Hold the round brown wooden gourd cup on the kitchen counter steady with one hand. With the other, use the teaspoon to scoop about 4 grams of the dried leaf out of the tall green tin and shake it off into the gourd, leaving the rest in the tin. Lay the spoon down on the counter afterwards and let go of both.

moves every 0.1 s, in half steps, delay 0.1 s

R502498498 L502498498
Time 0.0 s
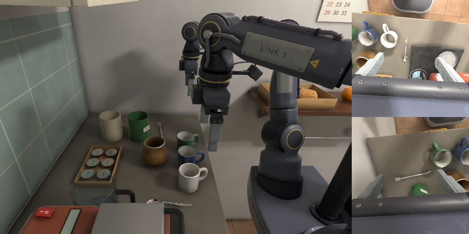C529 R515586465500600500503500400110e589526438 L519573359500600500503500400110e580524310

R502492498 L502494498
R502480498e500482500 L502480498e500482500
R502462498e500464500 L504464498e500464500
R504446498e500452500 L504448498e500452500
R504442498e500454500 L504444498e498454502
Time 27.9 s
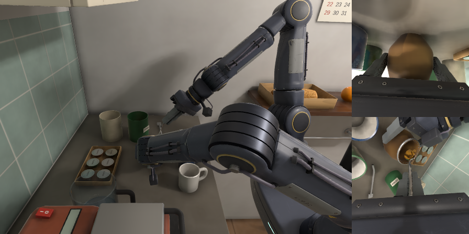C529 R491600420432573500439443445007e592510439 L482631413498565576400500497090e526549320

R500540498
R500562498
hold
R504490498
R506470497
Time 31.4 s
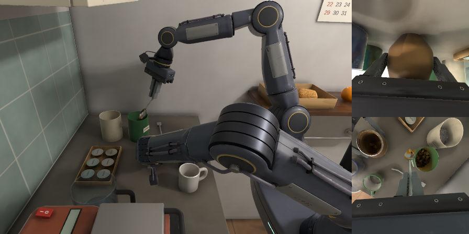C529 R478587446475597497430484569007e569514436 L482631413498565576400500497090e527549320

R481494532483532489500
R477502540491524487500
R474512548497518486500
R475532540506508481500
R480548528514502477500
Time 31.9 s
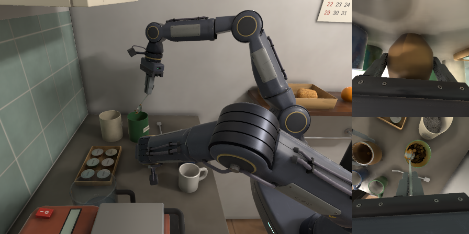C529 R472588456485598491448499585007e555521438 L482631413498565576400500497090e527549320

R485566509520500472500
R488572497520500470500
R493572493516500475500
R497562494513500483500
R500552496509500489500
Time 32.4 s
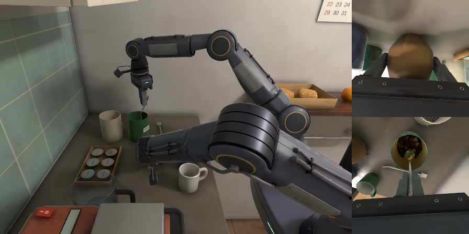C529 R467604459508600505449500586007e537534434 L482631413498565576400500497090e527549320

R500540496505500494500
R502534496
R502528498
R502520498496500504500
R502516496495500508500
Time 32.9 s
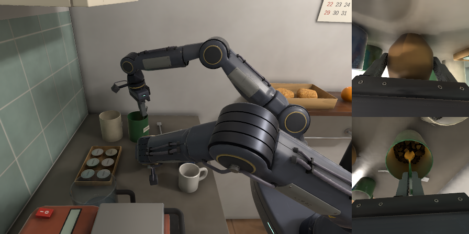C529 R467615459514599509449500586007e532539432 L482631413498565576400500497090e527549320

R500510496491500515500
R500506496489500517500
R498506496489500517500
R496506494491500515500
R496506494491500515500
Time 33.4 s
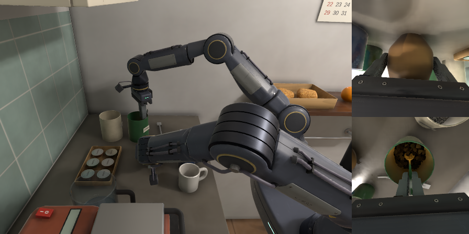C529 R466618459504600503449500586007e536536435 L482631413498565576400500497090e527549320

R497504494491500515500
R502500496491500513500
R504494498493500513500
R506488499493500513500
R508482501493500513500
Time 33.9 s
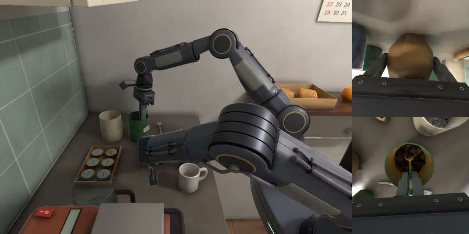C529 R465618458491599495449500586007e541532438 L482631413498565576400500497090e527549320

R510478503489500515500
R510478505487500517500
R515480507486500523500
R519480506482500528500
R521480510481500532500
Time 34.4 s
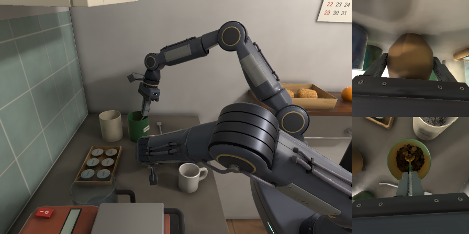C529 R467614459476596486449500586007e550527443 L482631413498565576400500497090e527549320

R521482510479500534500
R521488510477500536500
R521490510477500536500
R521490510479500536500
R521486510479500534500
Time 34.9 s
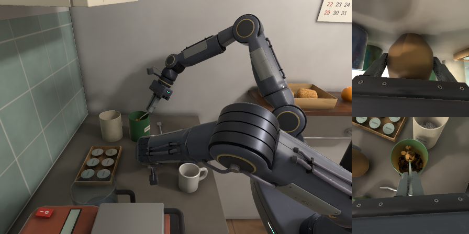C529 R472611462452583471449500586007e565524453 L482631413498565576400500497090e527549320

R521476508480500530500
R519466506484500527500
R514462505490500519500
R508464503495498510500
R504478500
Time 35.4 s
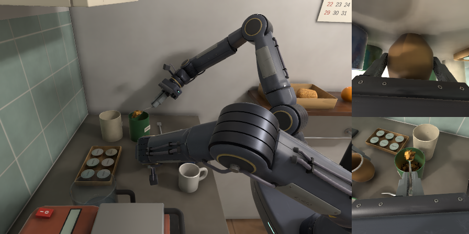C529 R477605465431560460449500586007e574524459 L482631413498565576400500497090e526549320

hold
hold
R502498498
hold
R504498496
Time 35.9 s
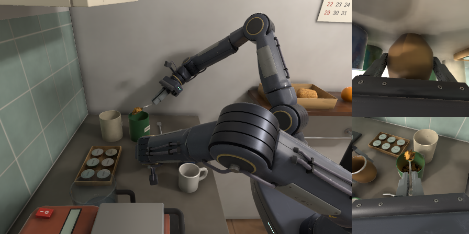C529 R477602465431559458449500586007e575523459 L482631413498565576400500497090e526549320

R509498487
R516498475498498502500
R526498454498496502500
R537498437498494502500
R542498424498492502500
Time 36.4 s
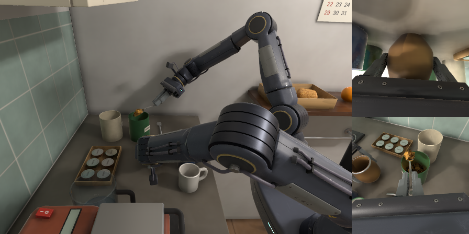C529 R479603460431558457448500585007e577522457 L482631413498565576400500497090e526549320

R545498420498492504500
R547500418498492504500
R547500418498492502500
R544504422498492502500
R540506426
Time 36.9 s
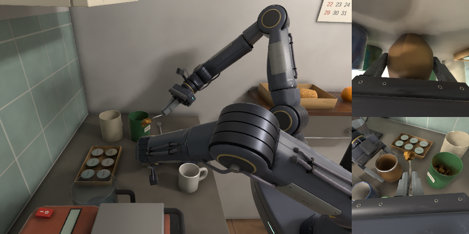C529 R489603442432556453443500582007e584516451 L482631413498565576400500497090e526549320

R533510437502496500500
R527512445508496499500
R517510462518494498500
R508506475528492496500
R501502486534490495500
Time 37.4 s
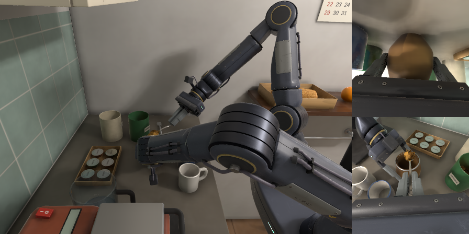C529 R497605426434557452439497579007e588513447 L482631413498565576400500497090e526549320

R497500492536488495500
R496498494538486497500
R496496496536484499500
R494492497536480499500
R494492497534478499500
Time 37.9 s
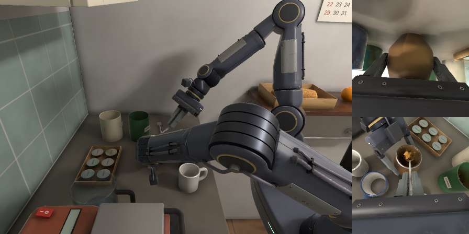C529 R496606423441572465431477568007e590512444 L482631413498565576400500497090e526549320

R494492495534478499500
R496494494534478499500
R496492494534476501500
R495494492534476501500
R495494490534476499500
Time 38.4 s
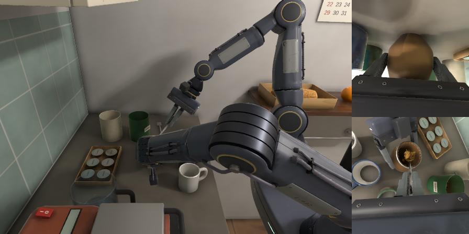C529 R494605423447582478419460544007e589511442 L482631413498565576400500497090e526549320

R495494490534476499500
R495494490534476499500
R497496490532476501500
R497496490530474503500
R499498492529472506500
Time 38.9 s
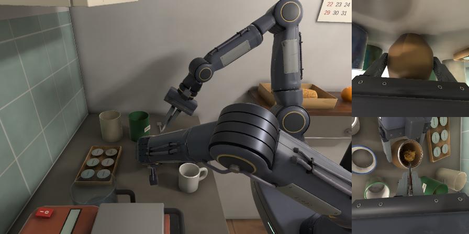C529 R492604420451587493413452509007e585511441 L482631413498565576400500497090e526549320

R501500494525472510500
R502500496521468512500
R502500498517466515500
R502500500517466515500
R504500500517466515500
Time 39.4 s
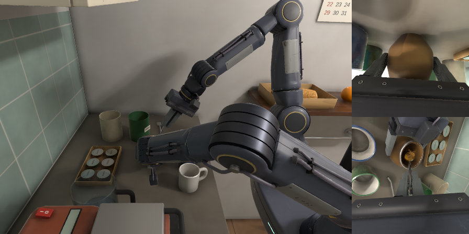C529 R491604419445584498419446476007e586511441 L482631413498565576400500497090e526549320

R504500498517468513500
R504500498517468513500
R504502500517470513500
R502506500513478511500
R502504498509486507500
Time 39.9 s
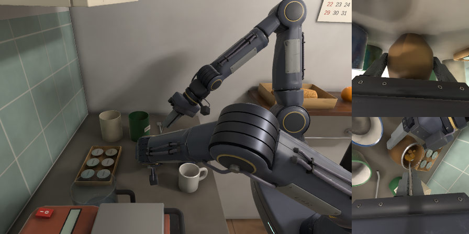C529 R492604420438578494435444448007e588511441 L482631413498565576400500497090e526549320

R500470498
R502430500
hold
R504514496
R500564498
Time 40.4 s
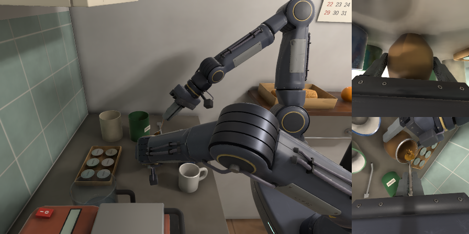C529 R492596420435576492442445440007e594510440 L482631413498565576400500497090e526549320

R500524498
R504456498
R506438497
R504498498
R500560498
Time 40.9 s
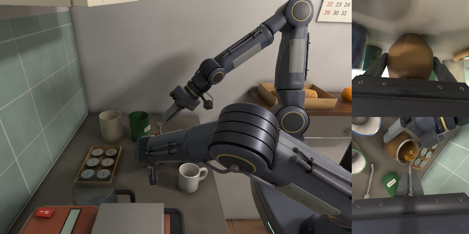C529 R492597420435576492442445440007e594510440 L482631413498565576400500497090e526549320

R502550498
R504494496500498500500 Le503498506
R506470497
R504482498
hold
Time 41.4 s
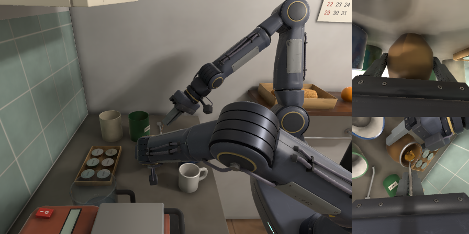C529 R492602420435576492443445440007e591511441 L482631413498565576400500497090e527549321

hold
hold
hold
hold
R504490500496506498500
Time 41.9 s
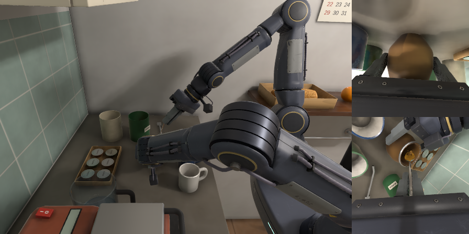C529 R492601420436576492443445440007e591511441 L482631413498565576400500497090e527549321

R504480500492514495500
R506470501487524491500
R506464501485530487500
R504462504483532485500
R501466508483534487500
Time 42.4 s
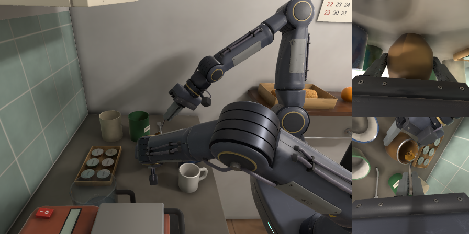C529 R492596420439579495431444454007e594510440 L482631413498565576400500497090e527549321

R495474516483534487500
R490484523483534487500
R484492527481534488500
R482494530481534490500
R485494531483532489500
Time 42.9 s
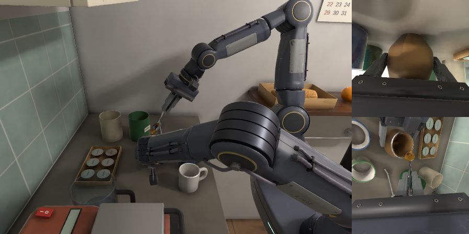C529 R490591425448585498416448486007e592510440 L482631413498565576400500497090e527549321

R485492531483534489500
R482492530481534490500
R482492530483534489500
R484494529483534487500
R484492527481534488500
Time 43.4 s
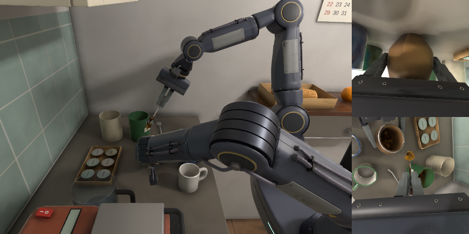C529 R486589432455589498412456517007e586512442 L482631413498565576400500497090e527548321

R482492528481534490500
R482492530483534489500
R482494530483534489500
R482492530481534490500
R482492530481534490500
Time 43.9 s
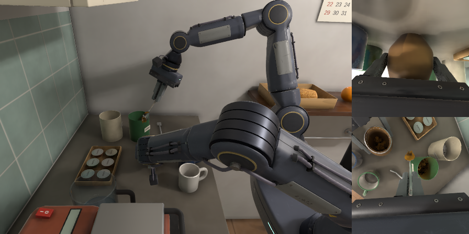C529 R481588440464593496418470549007e578514443 L482631413498565576400500497090e527548321

R482492530481534488500
R484492527483534487500
R484492527483532489500
R483494532485532489500
R481498536487528487500
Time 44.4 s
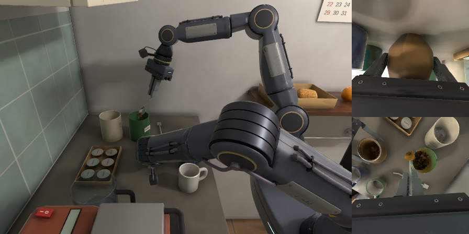C529 R476586449472595489437490577007e570517445 L482631413498565576400500497090e527548321

R478510542495520486500
R474524546505510484500
R479544534512504479500
R483562515518500474500
R488570499520500472500
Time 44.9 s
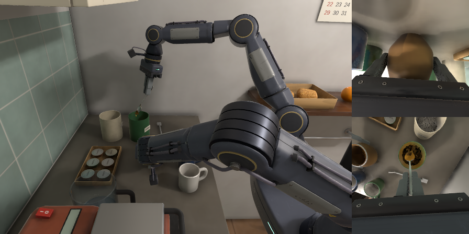C529 R470591460484598490449500586007e556525446 L482631413498565576400500497090e527548321

R491570493518500474500
R495564492514500479500
R499556494509500485500
R500544496505500492500
R500536498
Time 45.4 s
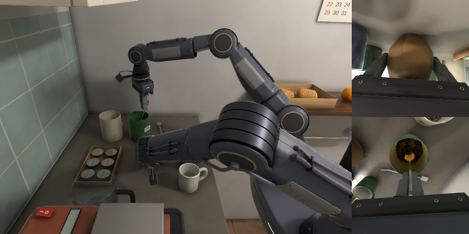C529 R468607460504600503449500586007e540535442 L482631413498565576400500497090e527548321

R502528498
R504524498
R502518498497500506500
R500512498493500511500
R500506496489500517500
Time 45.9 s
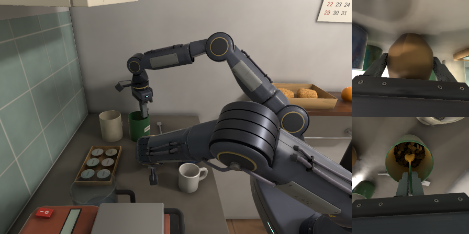C529 R467617459506600503449500586007e539537442 L482631413498565576400500497090e527548321

R497506494490500519500
R497506494489500517500
R496506494491500515500
R497504494491500513500
R499502494491500513500
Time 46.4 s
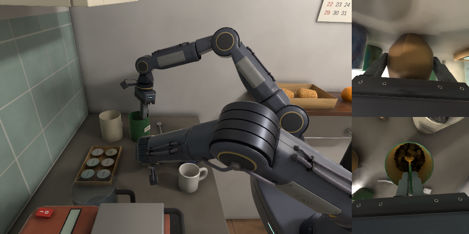C529 R466618459491600495449500586007e544534446 L482631413498565576400500497090e527548321

R502496498493500513500
R504492500493500513500
R506486499493500513500
R508482501493500513500
R510478503491500515500
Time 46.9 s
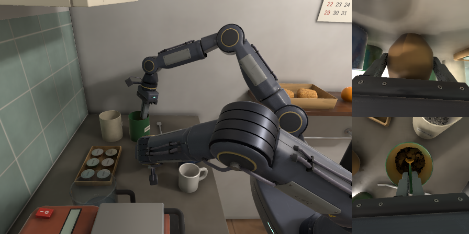C529 R466617459481597489449500586007e549531449 L482631413498565576400500497090e527548321

R512478505487500517500
R515480507484500523500
R517482507480498530500e555490537
R521482510481500534500e560492541
R523484512479500534500
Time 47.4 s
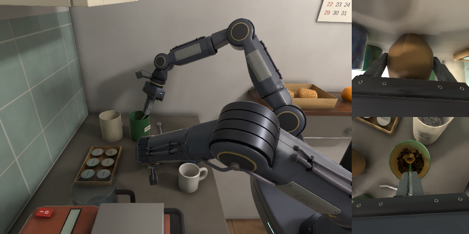C529 R469613460463590478449500586007e560528455 L482631413498565576400500497090e527548321

R521488510479500534500
R521490508479500534500
R521490508479500534500
R521486510479500534500
R521476510481500532500
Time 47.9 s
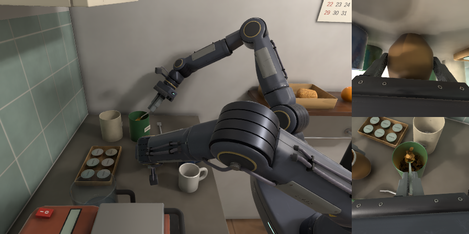C529 R474610463438570464449500586007e575528465 L482631413498565576400500497090e527548321

R519468508484500527500
R512462503489498517500
R508466501495498508500
R504478500
hold
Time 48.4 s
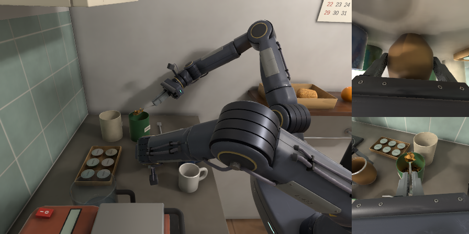C529 R477603465427552456449500586007e583530469 L482631413498565576400500497090e527548321

hold
hold
hold
R509498487
R516498473500498502500
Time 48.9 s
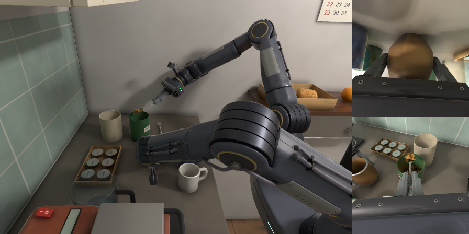C529 R477602466427552456449500586007e583530469 L482631413498565576400500497090e527548321

R526498452498496502500
R535498435498494502500
R542498422498492502500e525482484
R545498418498492502500e525482484
R547500416498492502500
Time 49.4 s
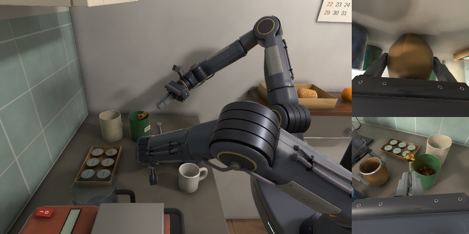C529 R484602453427550453446500584007e588526466 L482631413498565576400500497090e527549321

R545500416498492502500
R543504418498492502500
R540508424500494502500
R533510435504496500500
R526512448510496499500
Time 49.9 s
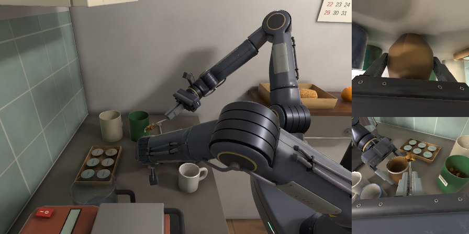C529 R493603434429548448441500581007e592521460 L482631413498565576400500497090e527549321

R515508465520492498500
R508506477530490495500
R501502488536490495500
R497500492538488495500
R496496494538486497500
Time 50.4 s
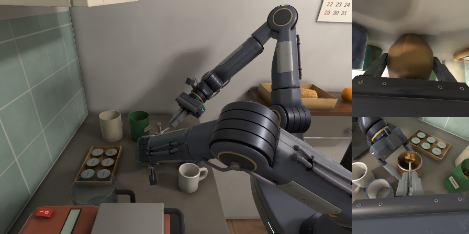C529 R497606424434560454435487575007e592516453 L482631413498565576400500497090e527548321

R494494495536482497500
R494492497536480497500
R494492497534478497500
R494490495534476497500
R494492495534476497500
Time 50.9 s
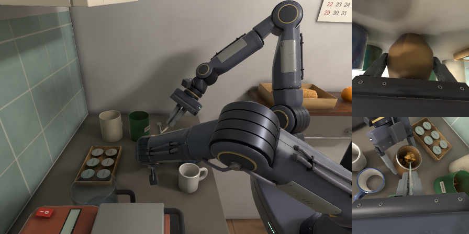C529 R495605423443575466424468556007e590513447 L482631413498565576400500497090e527548321

R493492493536476497500
R493492491536476497500
R495492490534478497500
R495492488534476497500
R495494488534476497500
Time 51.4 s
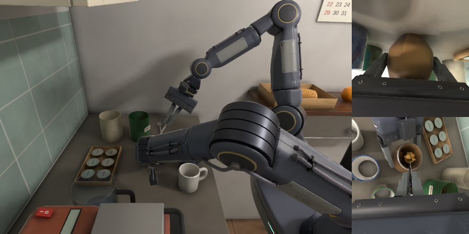C529 R492603421452585479414458527007e587513446 L482631413498565576400500497090e527548321

R495496488534476497500
R497496490532474501500
R499498490526472504500
R501498492523468508500
R502500496519468510500
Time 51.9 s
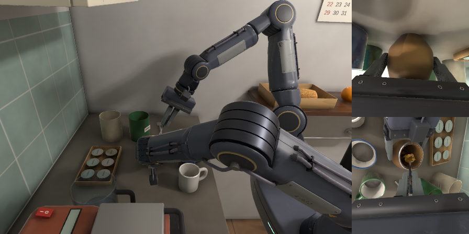C529 R491603419456589494411455495007e583513445 L482631413498565576400500497090e527548321

R502500498517466513500
R502500498517464513500
R504500500517464513500
R504500500515464513500
R504500500515466513500
